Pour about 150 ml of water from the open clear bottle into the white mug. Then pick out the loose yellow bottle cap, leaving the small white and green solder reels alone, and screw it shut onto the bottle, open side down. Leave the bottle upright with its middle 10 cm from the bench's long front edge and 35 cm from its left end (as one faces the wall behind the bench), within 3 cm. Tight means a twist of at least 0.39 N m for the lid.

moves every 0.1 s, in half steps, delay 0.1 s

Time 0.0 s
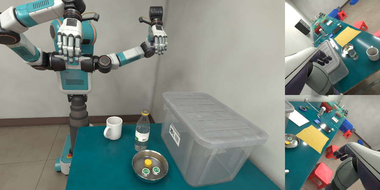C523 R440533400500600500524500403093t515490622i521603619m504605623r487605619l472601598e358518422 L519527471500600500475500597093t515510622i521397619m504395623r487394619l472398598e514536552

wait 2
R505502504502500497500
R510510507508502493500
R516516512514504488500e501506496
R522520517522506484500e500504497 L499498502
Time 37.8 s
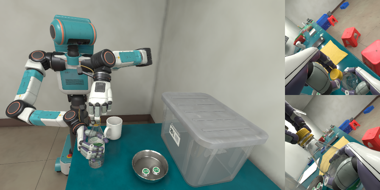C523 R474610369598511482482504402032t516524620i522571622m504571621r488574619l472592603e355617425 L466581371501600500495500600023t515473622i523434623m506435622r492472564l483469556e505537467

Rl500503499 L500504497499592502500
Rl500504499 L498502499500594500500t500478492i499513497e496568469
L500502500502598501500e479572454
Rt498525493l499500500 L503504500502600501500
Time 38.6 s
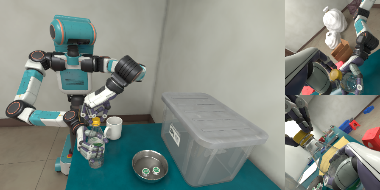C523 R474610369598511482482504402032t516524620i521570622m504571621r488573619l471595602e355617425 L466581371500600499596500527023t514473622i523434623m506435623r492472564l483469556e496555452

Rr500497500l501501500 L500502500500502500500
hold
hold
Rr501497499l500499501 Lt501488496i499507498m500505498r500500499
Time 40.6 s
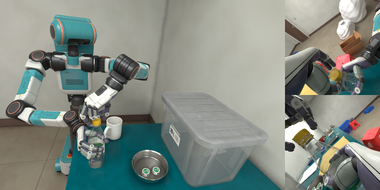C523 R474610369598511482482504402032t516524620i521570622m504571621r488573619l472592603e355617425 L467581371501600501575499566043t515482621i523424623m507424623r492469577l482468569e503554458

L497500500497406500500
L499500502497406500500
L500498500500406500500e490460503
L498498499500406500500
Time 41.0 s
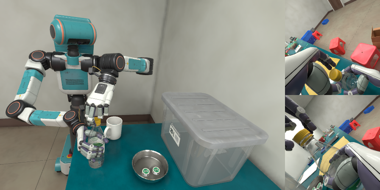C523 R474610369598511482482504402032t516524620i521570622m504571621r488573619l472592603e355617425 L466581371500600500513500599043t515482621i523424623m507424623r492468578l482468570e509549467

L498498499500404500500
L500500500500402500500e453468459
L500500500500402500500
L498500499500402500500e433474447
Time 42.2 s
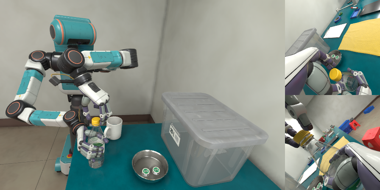C523 R474610369598511482482504402032t516524620i521570622m504571621r488573619l473592603e355617425 L466581371500600500404500529043t515482621i523424623m507424623r492468578l482468570e486538449

hold
L501500498
Rl500498501
L500500500
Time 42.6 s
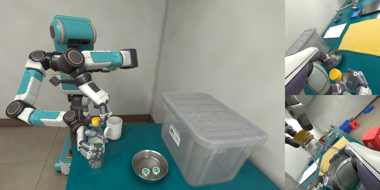C523 R474610369598511482482504402032t516524620i521570622m504571621r488573619l472593603e355617425 L467581371500600500404500529043t515482621i523424623m507424623r492468578l482468570e486538449

hold
hold
L500500500
L502502501i500501500
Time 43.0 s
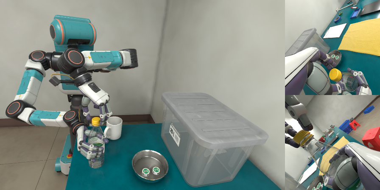C523 R474610369598511482482504402032t516524620i521570622m504571621r488573619l472592603e355617425 L466581371500600500404500529043t515482621i523424623m507424623r492468578l482468570e486538449

Lt500496500i500505500m500504500
L500502500t500493500i500508500m500507500
Lt500490500i500510500m500510500
Lt500490500i500511499m500511500
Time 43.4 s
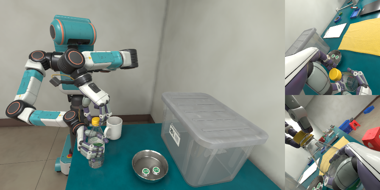C523 R474610369598511482482504402032t516524620i521570622m504571621r488573619l472592603e355617425 L467582371500600500404500529033t515477622i523429623m507429623r492468578l482468570e486539449

Lt500490500i500506500m500507500
Lt501493498i499506499m499504498
Lt503477491i498512497m499511495r500501496l501501497
Lt505464481i497521493m499518490
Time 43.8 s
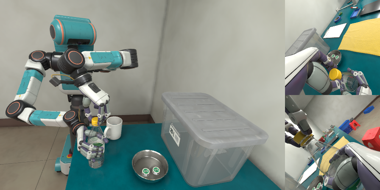C523 R474610369598511482482504402032t516524620i521570622m504571621r488573619l472592603e355617425 L467582371500600500404500529025t515474622i524434623m506433623r492468578l482468570e486539449

Lt505463481i497522493m499519491r500501496l502501496
Lt505462480i497524492m499521490r500501496l502500496
Li497524493m499521491r500501496l502500496
Lr500501496l501501496
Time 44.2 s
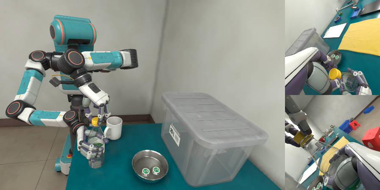C523 R474610369598511482482504402032t516524620i521570622m504571621r488573619l472592603e355617425 L466582371500600500404500529022t515472621i524435623m506434622r492470573l483469565e486539449

Lr500501496l501501496
L500500500500528500500
Ri500484497l500501500 L500500500500564500500r500501496l500500497e551498539
L502500501500584500500
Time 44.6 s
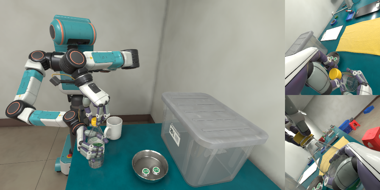C523 R474610369598511482482504402032t516524620i521570622m504571621r488573619l472591603e355617425 L466582371500600500410500543022t515472622i526435623m508434623r492471569l484470560e488539450

L500500500500590500500r500501496l500500498
L500500500502592501500t506462480r500500496l500499498e560520550
L500498503500592503500
L499498502499590502500
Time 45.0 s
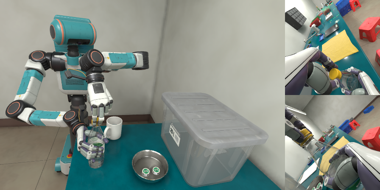C523 R474610369598511482482504402032t516524620i522571622m504571621r488573619l472592603e355617425 L467582371501600501457500590022t514472622i526436623m508434623r492471566l483469557e501541460

L500500500499590502500t506464482i495522493m498520491r499500498e531528529
L500498500500576500500t505465483i495521494m498519492
L502498501500554500500t502463481i495522493
L500500500502542501500t499462480r500500498
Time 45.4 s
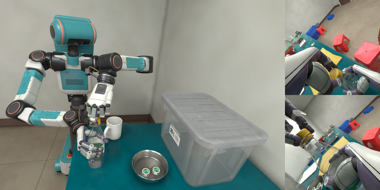C523 R474610369598511482481504402032t516524620i522570622m504571621r488573619l472592603e355617425 L467582371501600500515500599022t522473622i524436623m507436622r492471564l483469556e508547467

Rr501495499l500501500 L500500500502538501500t496461480
L503498500500538500500i496523492
L503498500500540500500t493462480i496524492
L501498498500540500500
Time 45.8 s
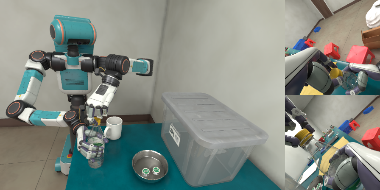C523 R474610369598511482481504402032t516524620i522570622m504571621r489573618l472593603e355617425 L467582371500600500543500590021t524472622i523434623m506438622r492471564l483469556e509550466

Ri498484497l501501499 L500498500500538500500t492462480m499514493
L500498500500528500500t490462480
hold
L500498500t488463480
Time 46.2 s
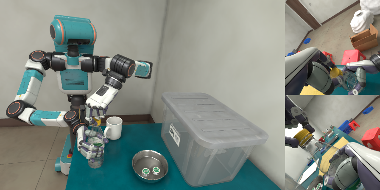C523 R474610369598511481481504402032t516525620i522571622m504571621r489573618l473594602e355617425 L467582371500600500562500579020t525471621i522434623m504439622r492471564l483469556e507553464

hold
Rl499501500 Lt487463480i498526492
hold
Ri499482497r500495499l499498501
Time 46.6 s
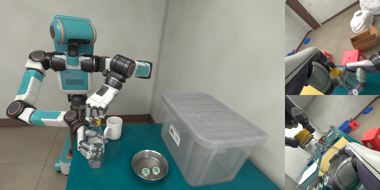C523 R474610369598511481481504402031t516525620i521571622m504571621r489572618l473595602e356617425 L467582371500600500562500579020t524471621i520433623m504438622r492471564l483469556e507553463

L500496503
Lt487463480i501528491m502515493
L500496500
Li498526492m501515493
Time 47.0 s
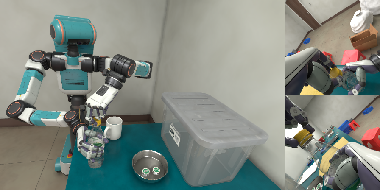C523 R474610369598511481481504402032t516524620i521571623m504571621r489572618l472593603e356617425 L467582371500600500561500579020t523471621i527434623m505438622r492471564l483469556e507553464

Lt488464481i491516495m500515493
L499496502500506500500t486472486i491511497m500511495r500500498l501500499
L500496500500512500500t488475489
L500496500500514500500t489471486i495518495m501516493l501500500e493496490
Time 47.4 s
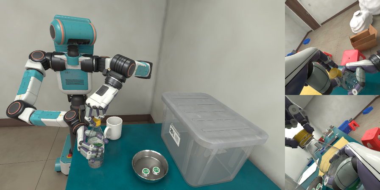C523 R474610368598511481480504402032t516525620i521572623m504571621r488572618l472593603e356617425 L467582371500600500563500578021t518470621i527434623m505434623r492471563l483469556e507553464

L500498500500510500500t491469485i494521494m500518492
Lt491467483i494522494m500519492
Lt492465481i494523493m500520491l501500502
hold
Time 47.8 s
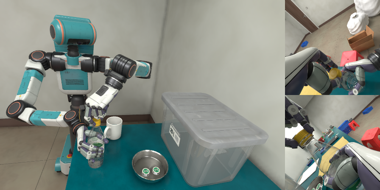C523 R474610368598511481480504402032t516525620i521572623m504571621r488572618l472593603e356617425 L467582371500600499566500575021t518471621i525434623m505435623r492471563l483469555e507553463

Lt495475489i497515496m501514494r499500500l500500501
Lt498494498i499503499m500503499r500500499l500500499
Ri500481496l501501500 Lt499500500i500499500m499499500r500500499
Lt498501500
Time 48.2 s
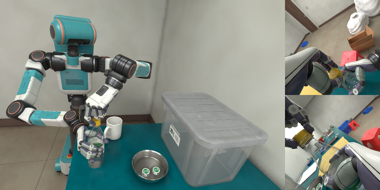C523 R474610368598511481481504402032t516525620i521572623m504571621r488572618l472593603e356617425 L467582371500600499566500575022t520471621i526433623m505435623r492471563l483469555e507553463

Li499500500m500498500
Lt498500500i499500500
Rt499524493i498483496l500501500 Lt498502499i499497500m500496500r500500501l500500501
Lt497506500i499492500m501493500r500500503l500501505
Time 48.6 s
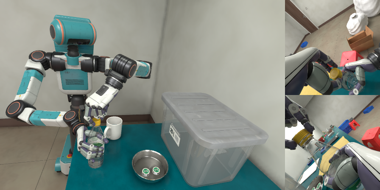C523 R474610369598511482482504402032t516524620i522571622m504571621r489572618l473594602e355617425 L467582371500600500567500574027t519474622i526432623m505432623r492471563l483469555e506553463

Lt496510500i499489499m501490500r499499509l500500507
Rr500495499l499498501 L500500500t498510500i498490499m501490500l500499508
Lt499506500i499495499m501495499l500499506
Lt500502500i499499500m501498500r500499503l500499508
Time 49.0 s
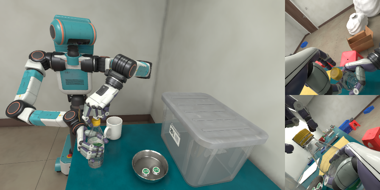C523 R474610369598511482482504402031t516525620i521570622m504571621r489572618l472594602e355617425 L467582371500600500567500574047t515483622i524420623m506422623r492471571l482469562e506553463

Lr500499503
Lr500499503l500499506
Lr500499503l500499502
Lr500499503l500499502
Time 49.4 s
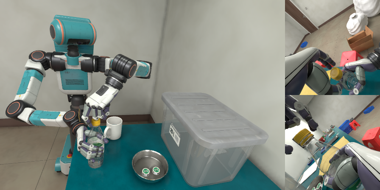C523 R474610369598511482482504402031t516525620i521570622m504571621r488572618l472593603e355617425 L467582371500600500567500574048t515484622i524420623m506421623r492469576l482468568e506553463

Ll500499502
hold
Rt498524493l501500500
hold
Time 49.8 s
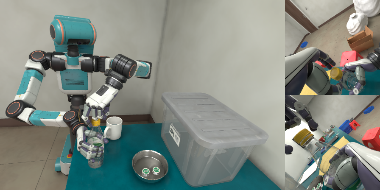C523 R474610369598511482482504402031t516525620i521570622m504571621r488572618l472593603e355617425 L467582371500600500567500574048t515484622i524421623m506421623r492468578l482468570e506553463

L500500500
hold
hold
L503486502m500499500
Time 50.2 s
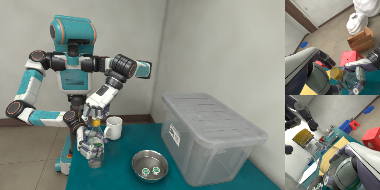C523 R474610369598511482482504402031t516525620i521570622m504571621r488572618l473593603e355617425 L467582371500600500567500574048t515484622i524421623m506421623r492468578l482468570e506553463

L506470509t500502500i500499500m500498500
L510456520
R498502499i500484497l501501500 L516454529i500498500
R500494493 L520456540t500502500i500498500m500498500
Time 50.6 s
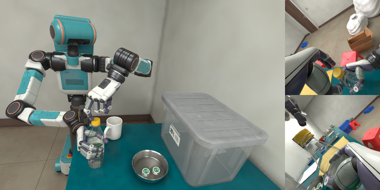C523 R474610369598511482482504402031t516525620i521570622m504571621r488572618l473593603e355617425 L469575374500600499567500574051t515486622i524420623m506419623r492468578l482467570e507551464

R503484482 L524460548i500498500
R508476466 L526464552t500502500i500497500m500497500e527486540
R512474451t501524494r500495499l499501500 L528468556t500502500i500498500e525484544
R515482444 L528474556t500503500i500497500m500497500
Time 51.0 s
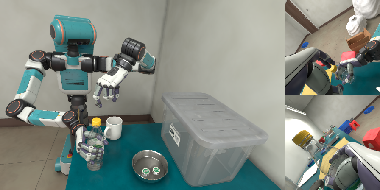C523 R475607363598511482482504402031t514525620i522571622m504571621r488573618l474595602e357614423 L474567384500600499567500574055t515487622i524417623m506417623r492468578l482467570e512549472

R516494442 L528480556
R513502450t503524493l500501500e530476493 L525482549i500499500m500499500
R509506462e525482496 L520486540
R505510474 L510492523
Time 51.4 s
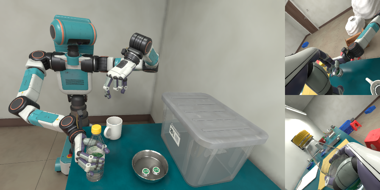C523 R478606351598511482482503402031t514525620i522571622m504571621r488573618l473596601e363609421 L480563395500600499567500574060t515490622i524415623m507415623r492468578l482467570e517548482

R504512481 L503496510
R503510490e517508510 L499498502
R501510496e513514512
Re505508506
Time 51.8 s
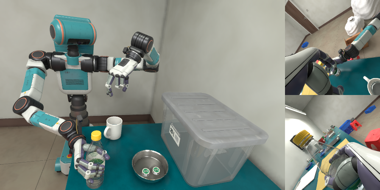C523 R479609348598511482482503402031t514525620i522571622m504571621r488573618l473596601e368608422 L481562397500600499567500574060t515490622i524415623m507415623r492468578l482467570e519548484

R500502500
hold
hold
Rt502518496i499488498r500496499l500501500
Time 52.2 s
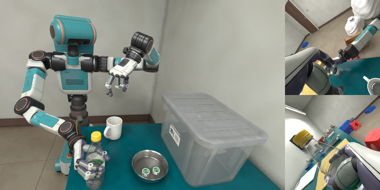C523 R479609347598511482482503402031t515525620i522571622m504571621r488573618l473596601e368609423 L481562397500600500567500574060t515490622i524415623m507415623r492468578l482467570e519548484

Rt501506499i500496500r500499500
Rt500499500i500501500r500501500
Rm500501500
Rt500501500i500499500m500502500r500501500
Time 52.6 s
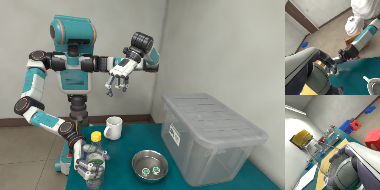C523 R479609347598511482482503402036t515522620i522574623m504571621r488574618l473597601e368609423 L481562397500600500567500574060t515490622i524415623m507415623r492468578l482467570e519548484

R499500502t500501500i500499500r500501500l500501499
Rt499500500i500501500m500504500r500503500l500502499
Rt499494500i499507500m500508501r500508500l499504498
Rt499487500i498512500m500512501r499513501
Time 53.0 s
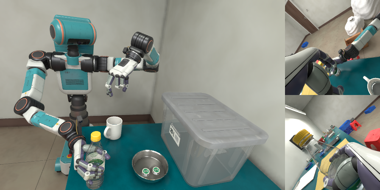C523 R479610348598511482482503402040t515520621i523576623m504575621r488577618l473598600e368609423 L481562397500600500567500574060t515490622i524415623m507415623r492468578l482467570e519548484

Rt500481500i498516499m500514501r499513501
Rt500484501i498517498m500514501r499510501
Rt500488501i499517496m500513501r500508500
Rt500490501i500513497m500512501r500509500
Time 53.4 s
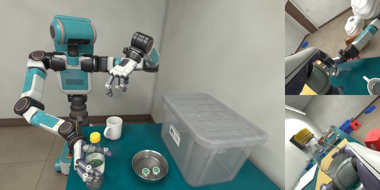C523 R479610348598511482482504402076t515502621i520594621m504591623r487591619l472601599e368609423 L481562397500600500567500574060t515490622i524415623m507415623r492468578l482467570e519548484

Rt500490500m500512500r500510501
Rr500511500
Ri501500500
hold
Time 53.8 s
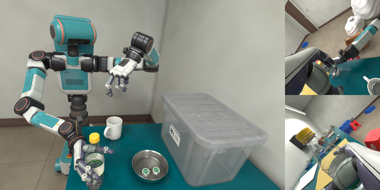C523 R479610348598511482482504402093t515491622i521605619m504604623r487603620l472601599e368609423 L481562397500600500567500574060t515490622i524415623m507415623r492468578l482467570e519548484

Rm500501500
hold
R497498500
hold
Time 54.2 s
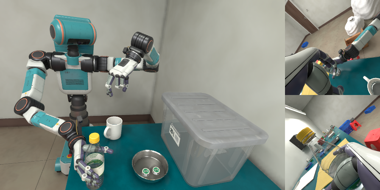C523 R479610348598511482482503402093t515491622i521604619m504605623r487606619l472601598e368609423 L481562397500600500567500574060t515490622i524415623m507415623r492468578l482467570e519548484

hold
hold
R499498502
hold
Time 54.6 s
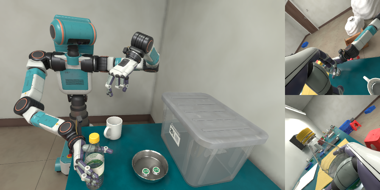C523 R479610348598511482482503402093t515491622i521604619m504605623r487606619l472601599e368609423 L481562397500600500567500574060t515490622i524415623m507415623r492468578l482467570e519548484

R497498500
hold
hold
R499498502
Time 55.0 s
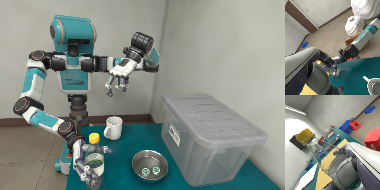C523 R479609348598511482482504402093t515491622i521604619m504605623r487606619l472601599e367610423 L481562397500600500567500574060t515490622i524415623m507415623r492468578l482467570e519548484

hold
R493498502
R471496506
R446490509
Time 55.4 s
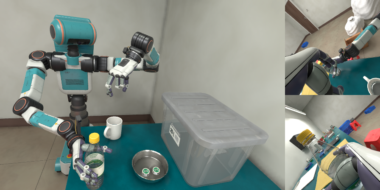C523 R477609348598511482482503402093t515491622i521604619m504605623r487606619l472601599e367610422 L481562397500600500567500574060t515490622i524415623m507415623r492468578l482467570e519548484

R424480515e414506488
R414472518e401498488
R417466517e407490490
R432466514e423486492
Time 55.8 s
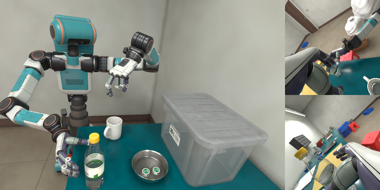C523 R461605351598511481481504402093t515491622i521604619m504605623r487606619l472601599e349611420 L481562397500600500567500574060t515490622i524415623m507415623r492468578l482467570e518548484

R461478508e456490495
Re486496499
hold
hold
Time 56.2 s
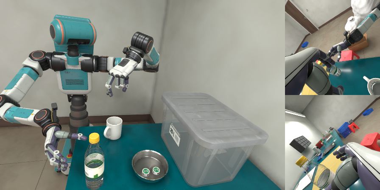C523 R454601352598511482481503402093t515491622i521604619m504605623r487606619l472601599e339609419 L481562397500600500567500574060t515490622i524415623m507415623r492468578l482467570e519548484

hold
hold
hold
R499498502
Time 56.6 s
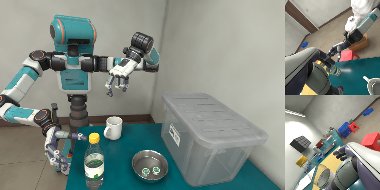C523 R454601352598511482482503402093t515491622i521604619m504605623r487606619l472601599e339609419 L481562397500600500567500574060t515490622i524415623m507415623r492468578l482467570e518548484

hold
hold
hold
hold
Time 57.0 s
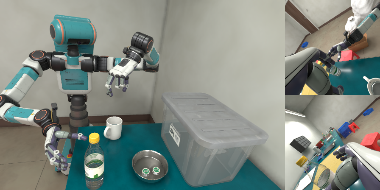C523 R454601352598511482482503402093t515491622i521604619m504605623r487606619l472601599e339609419 L481562397500600500567500574060t515490622i524415623m507415623r492468578l482467570e519548484

hold
hold
hold
hold
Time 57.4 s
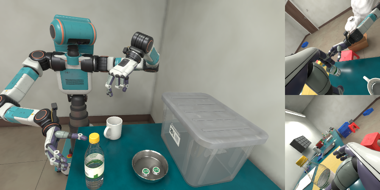C523 R453601352598511482482503402093t515491622i521604619m504605623r487606619l472601599e339609419 L481562397500600500567500574060t515490622i524415623m507415623r492468578l482467570e518548484

done
